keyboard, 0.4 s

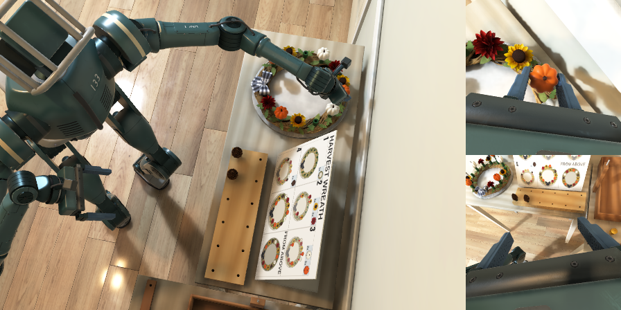R -341 1210 363, 75 65 12, 18 -3 -98, 110. L 333 1450 779, 52 82 24, 45 -2 -89, 43. Base. Camera 2336, -2 93 36, 100 2 0

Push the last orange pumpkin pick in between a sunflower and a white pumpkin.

L> f23 x6
